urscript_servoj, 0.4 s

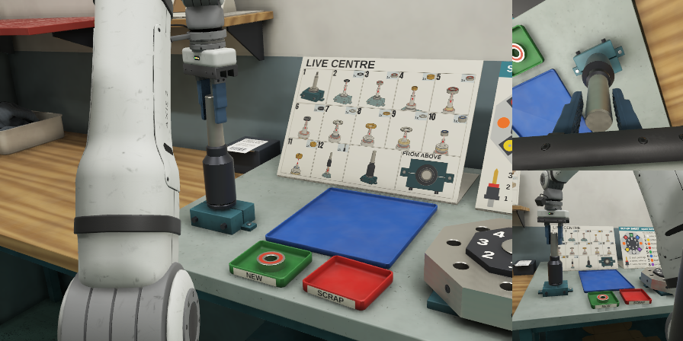R joints -32 21 84 0 75 -132, 522 289 220, 0 0 -100, 28 96 0, 36. Torso joints 425. Base. Camera -217 -379 446, 75 58 -32, 60 -80 -6
servoj([-0.5583, 0.3669, 1.4725, 0.0016, 1.3038, -2.3010])
rq_move(171)
set_torso([0.425])
set_base([0.000, 0.000, 0.0000])

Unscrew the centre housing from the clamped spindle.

servoj([-0.5579, 0.3658, 1.4728, 0.0025, 1.3021, -1.3656])
set_base([0.000, 0.000, 0.0001])
